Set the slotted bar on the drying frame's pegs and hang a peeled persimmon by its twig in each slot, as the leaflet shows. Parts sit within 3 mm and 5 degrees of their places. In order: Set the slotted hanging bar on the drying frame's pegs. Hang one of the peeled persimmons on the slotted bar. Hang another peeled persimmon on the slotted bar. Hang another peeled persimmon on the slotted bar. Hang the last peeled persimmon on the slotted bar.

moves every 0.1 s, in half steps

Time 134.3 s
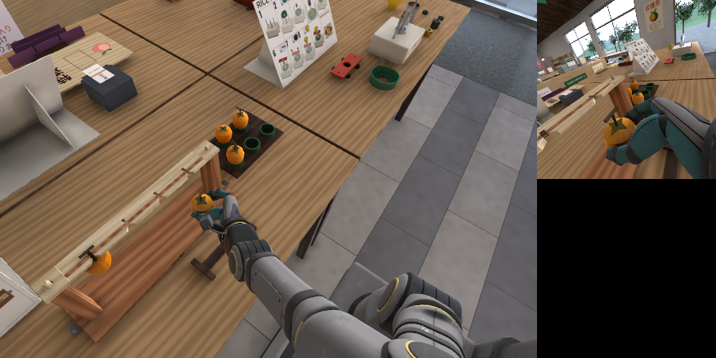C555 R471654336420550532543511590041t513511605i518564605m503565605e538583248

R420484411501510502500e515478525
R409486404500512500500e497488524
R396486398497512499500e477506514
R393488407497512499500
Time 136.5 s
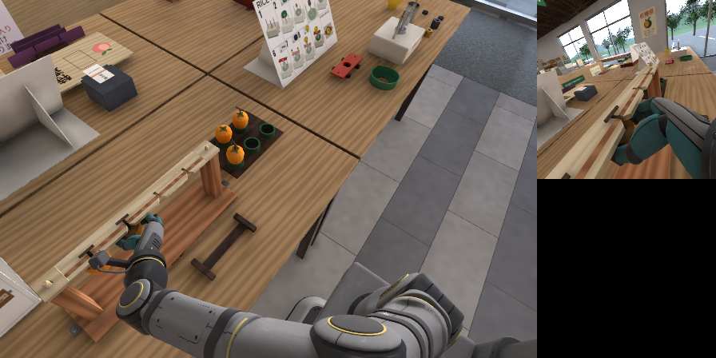C555 R438651320425552540551508586041t513511605i518564605m503565605e526589255

R501506502
hold
hold
hold
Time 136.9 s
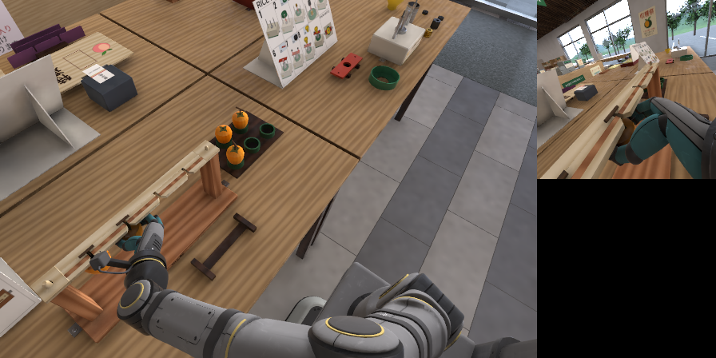C555 R438652320425552540551508586041t513511605i518564605m503565605e525589255

hold
Rt500506500i500497500m500498500
Rt499500500i500499500m500499500
Rt500499500i500501500m500501500
Rt500499500i500502500m500502500
Rt500498500i500502500m500503500
Rt500498500i500503500m500503500
Rt500492500i500509500m500508500
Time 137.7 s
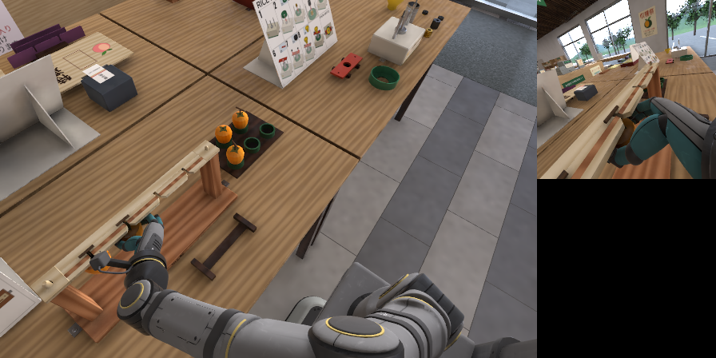C555 R438652320425552540551508586048t513507605i518567605m503569605e525589255

Rt500490500i500512500m500511500
Rt500493500i500510500
hold
hold
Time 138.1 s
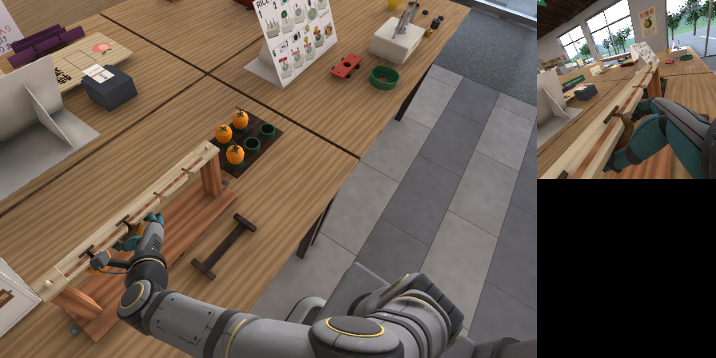C555 R438652320425552540551508586068t512499605i518579605m503579605e525589255

Rt500501500
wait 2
R513502494
R528504484e520492483
R554506467e539480472
R578508461500498500500e557470468
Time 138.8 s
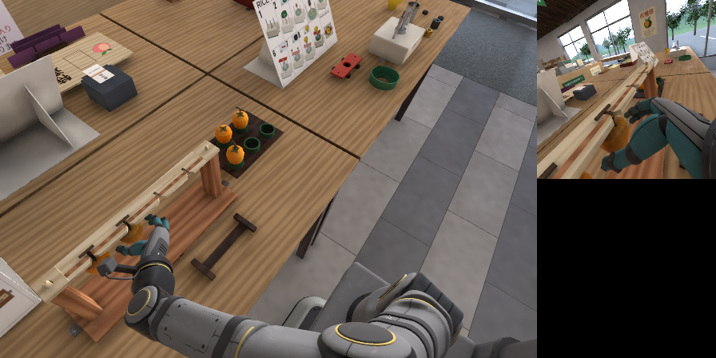C555 R441653318424552539550508586067t513499605i518579605m503579605e527588253

R600508490502490499500e568460477
R611510530502482499500e570460483
R602510559501476497500e556472485
R585510566501476497500
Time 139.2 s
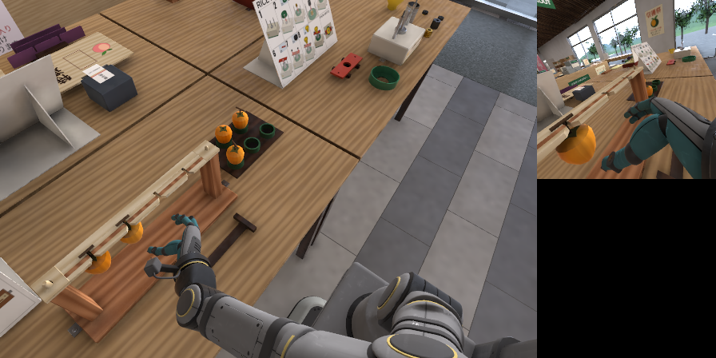C555 R457654320421552533542507590067t513499605i518579605m503579605e537583250

R570510563501478497500
R564508565501480497500
R566508571501478496500
R567510581501474496500
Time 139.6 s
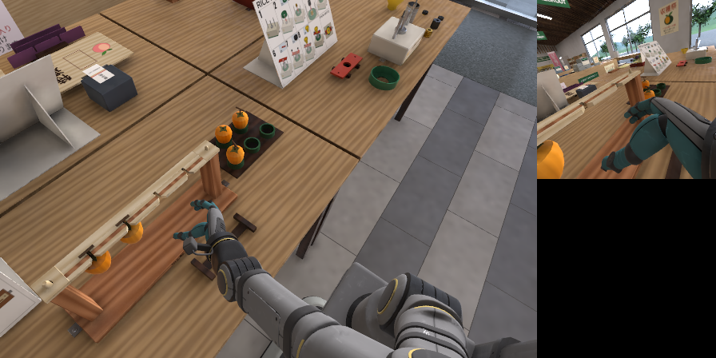C555 R467655329419553525532505594067t513499605i518579605m503579605e539583247

R568510589499470496500
R569508599501462497500
R570504607502454499500
R572502619504450501500
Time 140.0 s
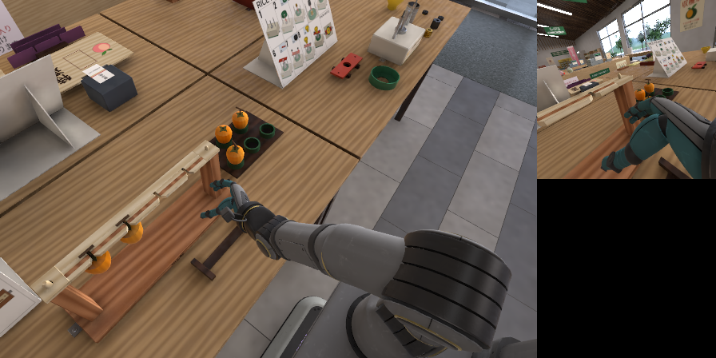C555 R477657344417554511515504599067t513499605i518579605m503579605e544573271

R573504625504448501500
R573508632504448499500
R573514636501448496500
R568520642500448494500
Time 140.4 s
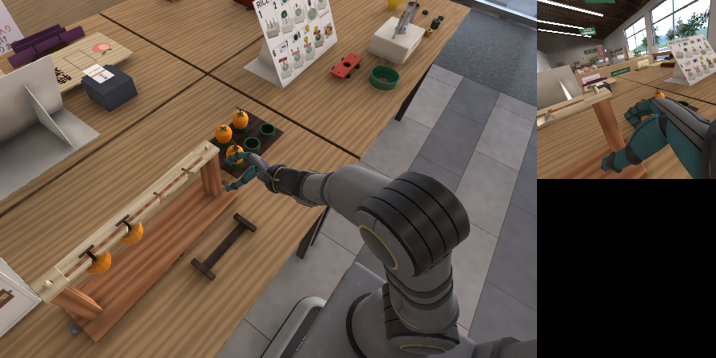C555 R487656363416554491489500599067t513499605i518579605m503579605e541574288

R565524645500450494500e437584639
R558528649500452494500e448602646
R548530650500454494500e470616649
R532536645501458496500e491624644
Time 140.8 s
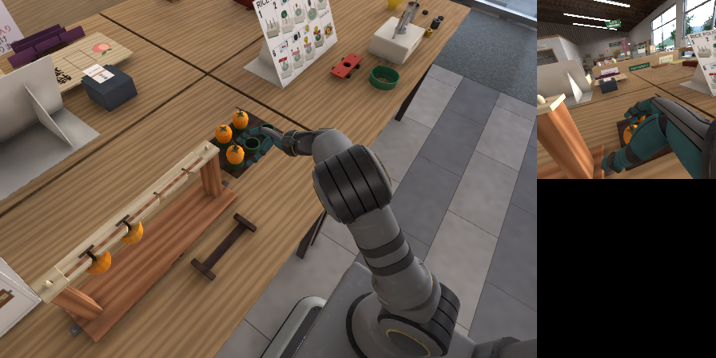C555 R495660384423556471465500594067t512499605i518579605m503579605e532588309

R516540636501464497500e510628632
R499544604501474497500
R487542570502484499500
R485530537
